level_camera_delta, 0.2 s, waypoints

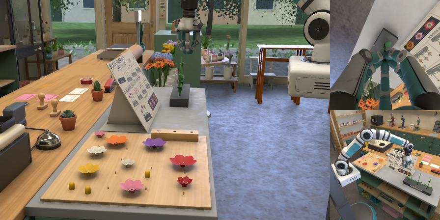R 108 211 1670, 0 100 0, -89 0 45, 9, tips 0 -12 147, 12 -4 148, 7 10 147, -7 10 147, -12 -4 147. Base. Camera 484, 0 29 96, 100 -1 0

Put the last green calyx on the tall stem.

R500500499500500500491t500507496i491501496m495493495r506493495l509503495 B516448507
